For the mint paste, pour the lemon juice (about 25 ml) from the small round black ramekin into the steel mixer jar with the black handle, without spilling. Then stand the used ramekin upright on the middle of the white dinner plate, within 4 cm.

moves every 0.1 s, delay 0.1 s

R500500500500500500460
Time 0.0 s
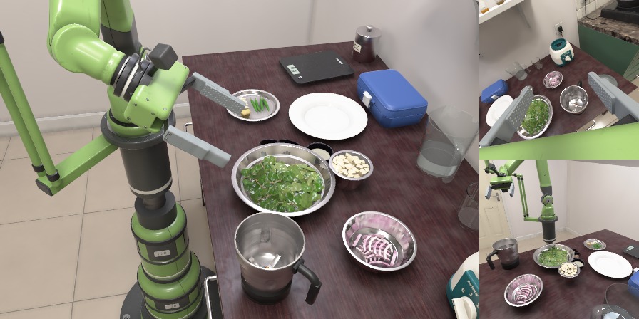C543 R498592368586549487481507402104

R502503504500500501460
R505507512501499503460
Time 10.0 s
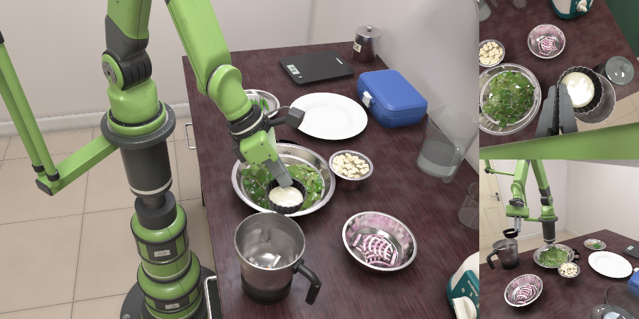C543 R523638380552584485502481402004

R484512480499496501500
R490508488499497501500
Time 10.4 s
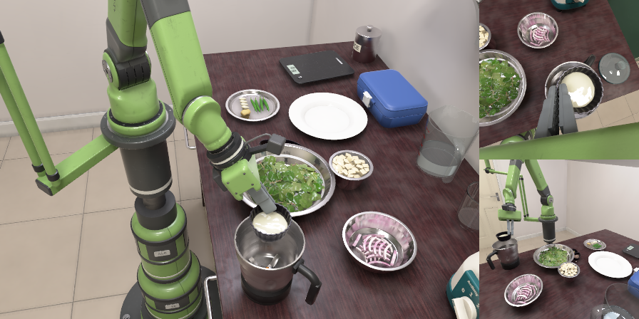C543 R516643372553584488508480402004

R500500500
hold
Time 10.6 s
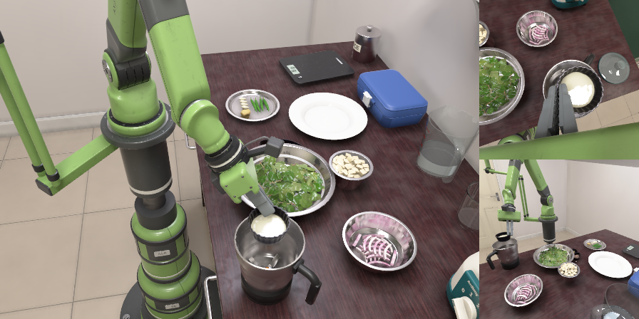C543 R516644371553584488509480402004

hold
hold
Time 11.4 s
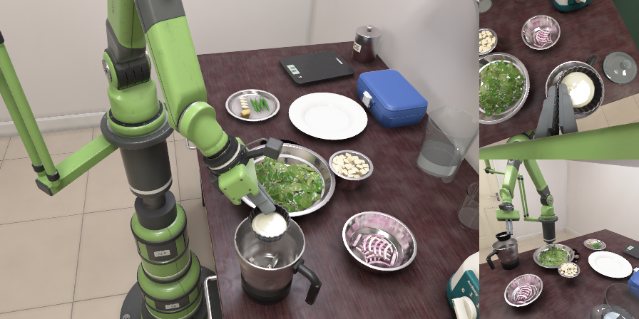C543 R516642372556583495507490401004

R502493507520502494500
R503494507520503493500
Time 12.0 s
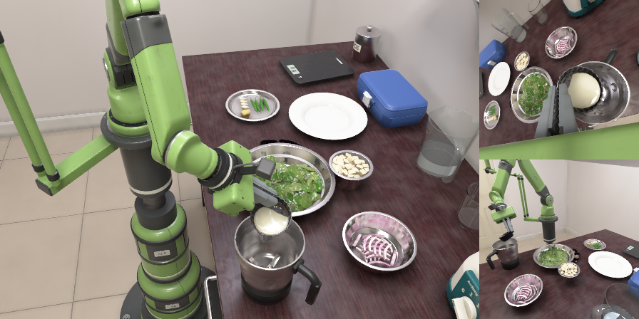C543 R518638376567570527504532405004

R502496503520503494500
R502495501520503494500
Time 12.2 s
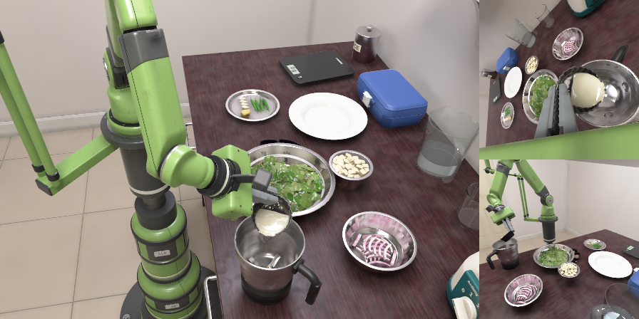C543 R518638377569564533504542409004

R501494500520502493500
R500493497520502493500
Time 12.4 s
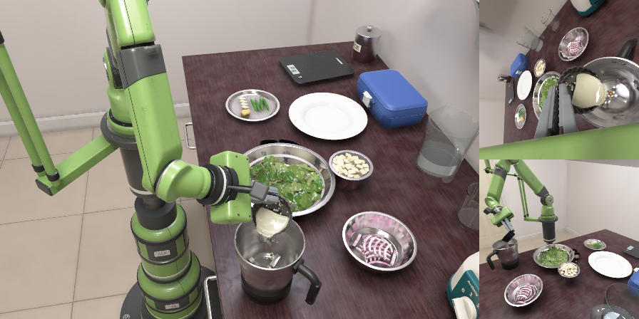C543 R519636377573555541504556417004

R499492495520502493500
R499492492520503493500
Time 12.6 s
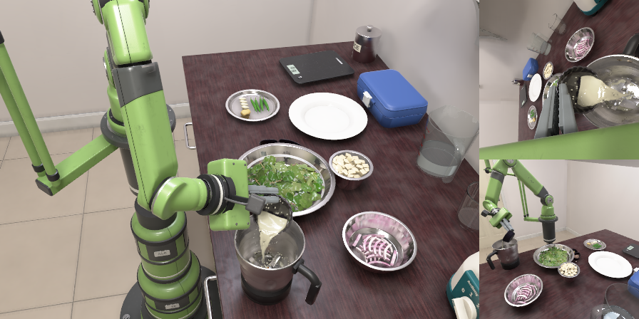C543 R519635377575548546506564424004

R498492491520503493500
R498492490520503494500
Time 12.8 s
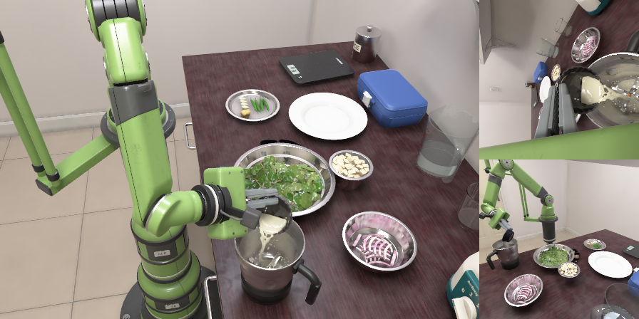C543 R518634375578538550507574433004

R497492490519502494500
R497493490519502494500
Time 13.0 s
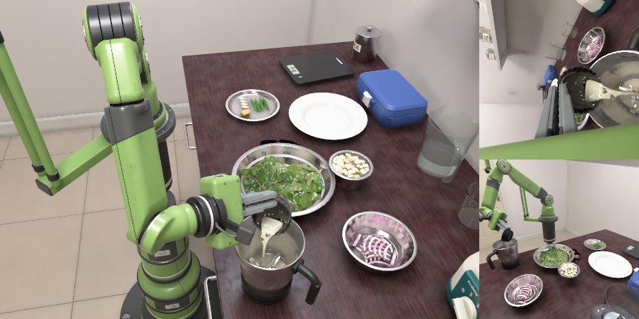C543 R518632373580527553509582443004

R497494489520503493500
R497496489520503493500
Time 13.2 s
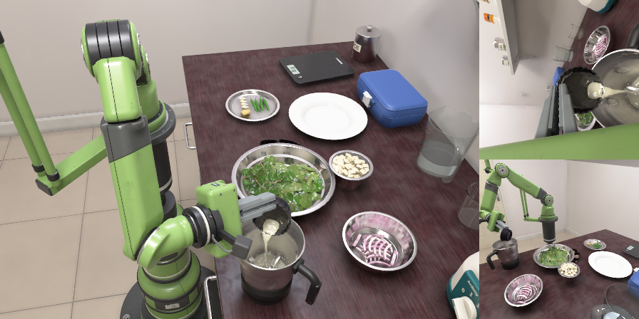C543 R517631371582517555512588454004

R496497489519502494500
R497497491515502495500
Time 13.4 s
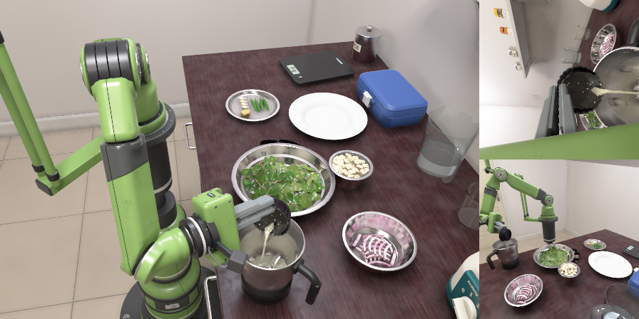C543 R517630369583506555515593466004

R498498493511501496500
R499499497506501498500
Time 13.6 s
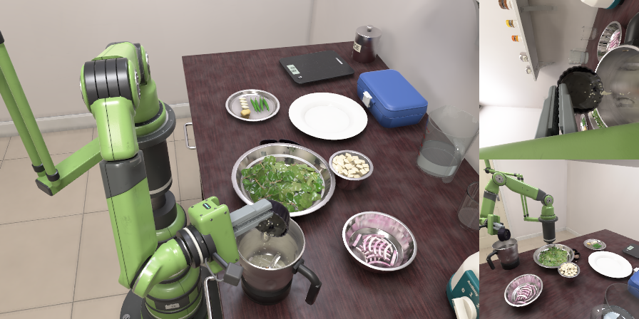C543 R516629367584497554518596477004

hold
hold
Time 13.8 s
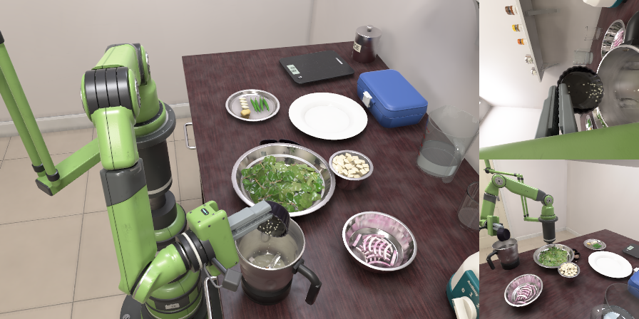C543 R516629366584493554520596482004

hold
hold
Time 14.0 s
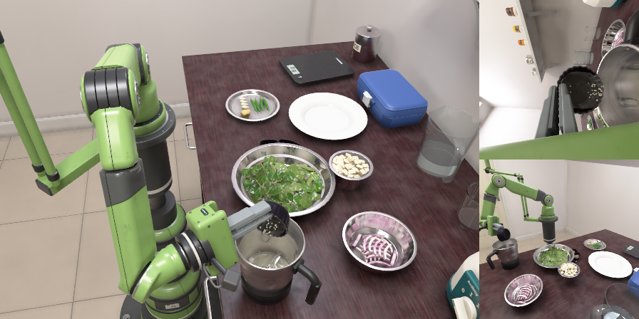C543 R516629366584493553520596482004

hold
hold
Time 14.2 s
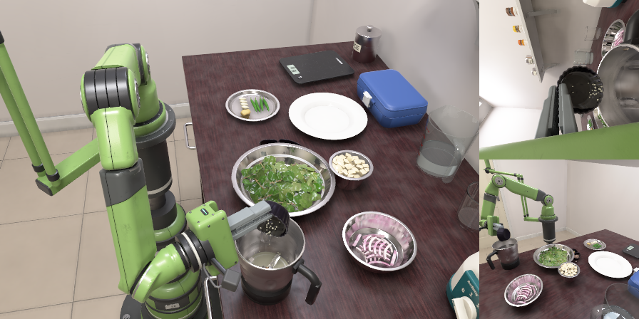C543 R516629367584493553520596482004

R500500502496498499500
R500501505491495499500
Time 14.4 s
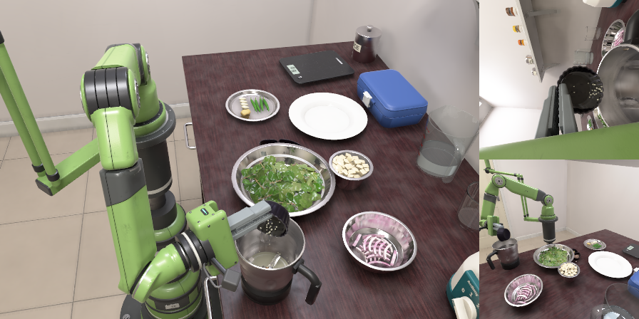C543 R516629367584493553520596482004

R500501509486493498500
R501501513483492498500
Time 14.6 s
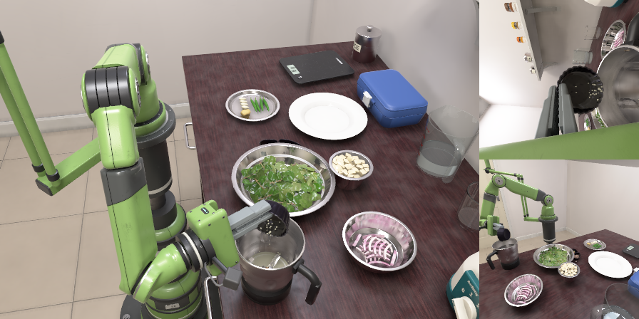C543 R516629368582496557522595476004

R503501517481491497500
R504501521481490498500
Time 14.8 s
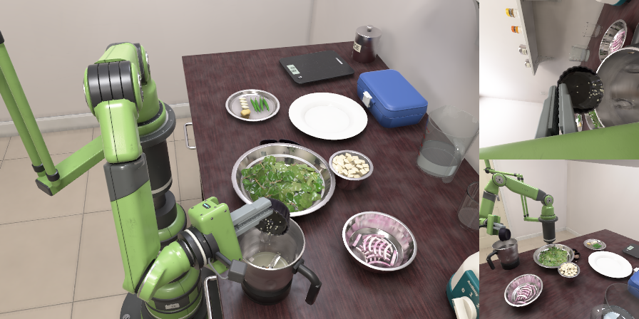C543 R516630370580500560524592468004

R505501525481490498500
R506501528481491498500
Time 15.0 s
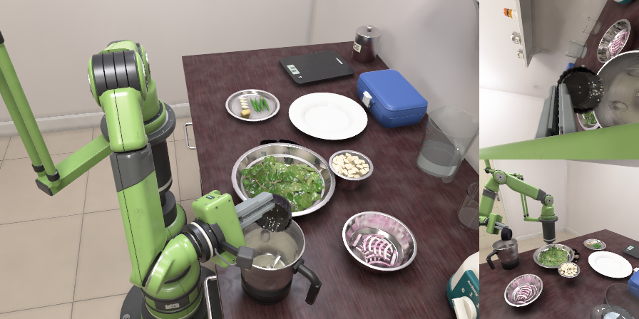C543 R517630373576507565528587458004

R508502533481491497500
R509502536481491497500
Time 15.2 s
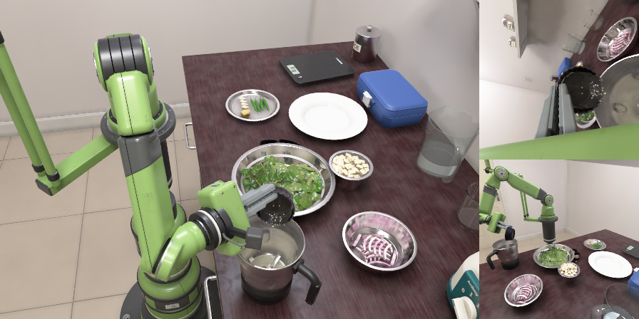C543 R518630380571516569533578447004

R511503540481491497500
R512504543481491498500
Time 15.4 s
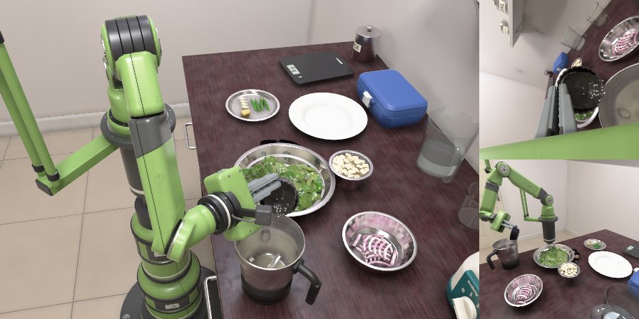C543 R519630386568522570537572442004

R514506547482491498500
R516507550481491498500
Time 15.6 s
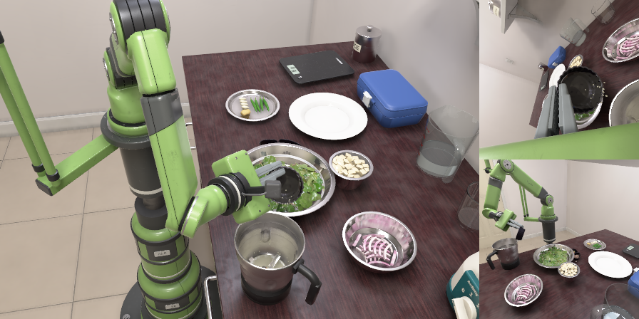C543 R522631396563532571543562434004

R517508553481491498500
R517509555481491498500
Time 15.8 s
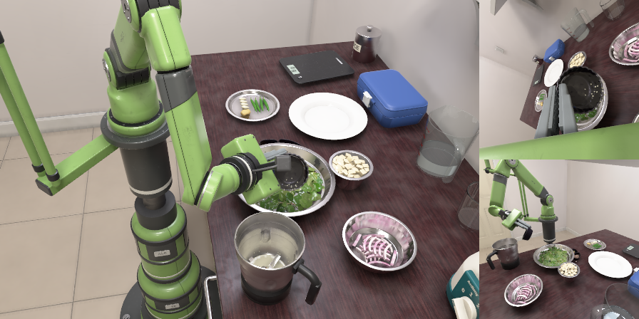C543 R525633404561537570547555431004

R518510556482491498500
R518511555482491497500
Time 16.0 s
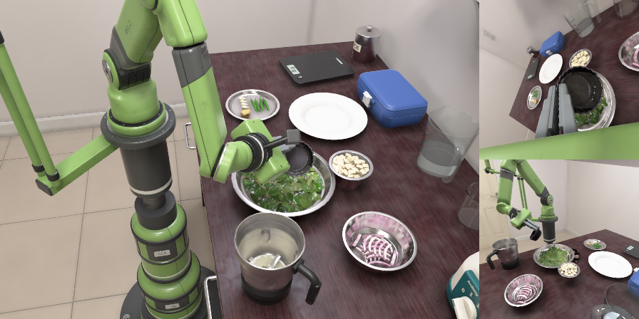C543 R528634414557546568552545427004

R518512554481491497500
R518514553481491497500
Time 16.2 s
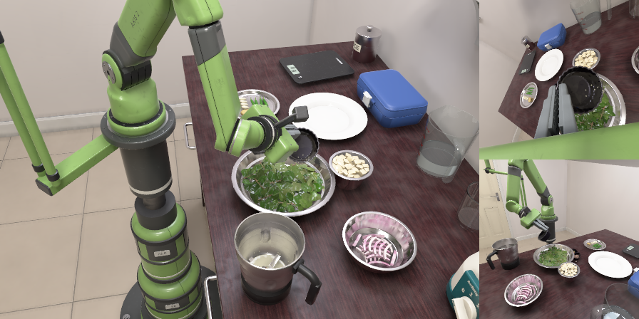C543 R532637425554553566557535426004

R518515553481491498500
R518516552481491498500
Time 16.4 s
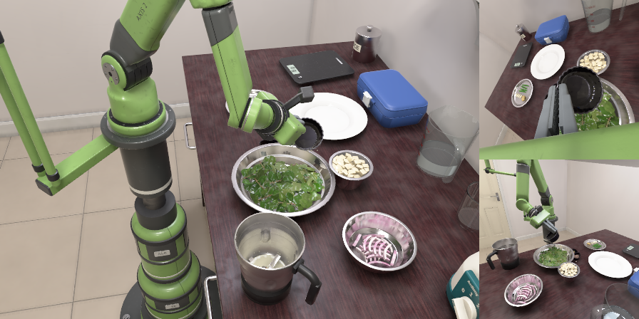C543 R535639436551560562562524425004

R519516552481491498500
R519517552482491497500
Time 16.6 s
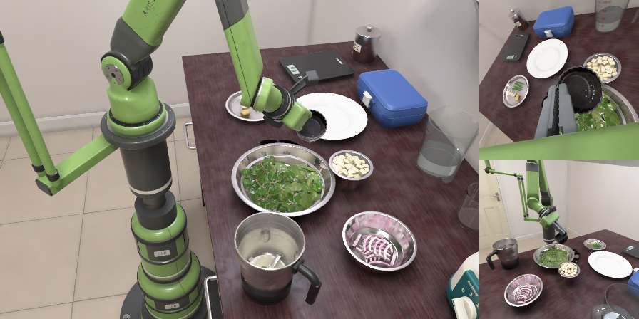C543 R538642446548567556567513427004

R520518551483492497500
R520520551484492497500
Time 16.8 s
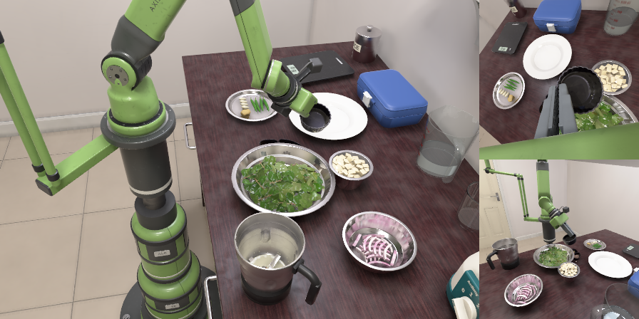C543 R542646456546573550572503431004

R520521552486493498500
R520522552488494498500
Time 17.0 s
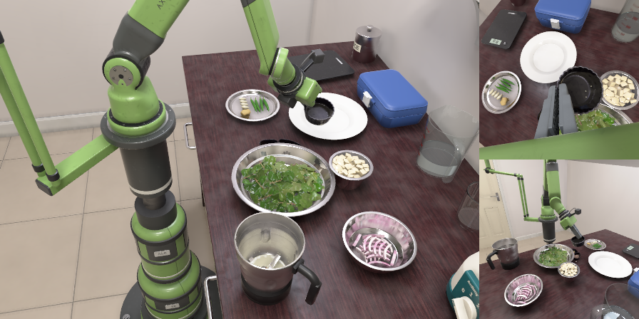C543 R545650466545578544575494435004

R520523551490495499500
R521526551492496499500
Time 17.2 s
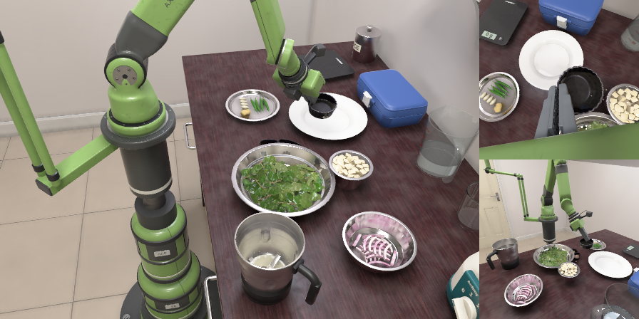C543 R549654476544581539578488439004

R520529548494497499500
R519532546496498499500
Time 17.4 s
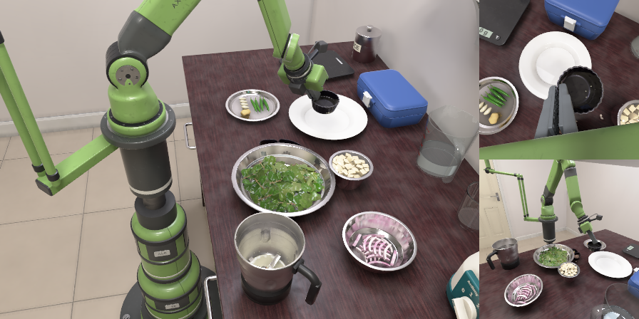C543 R554660489543583535580483443004

R517534540
R514535533
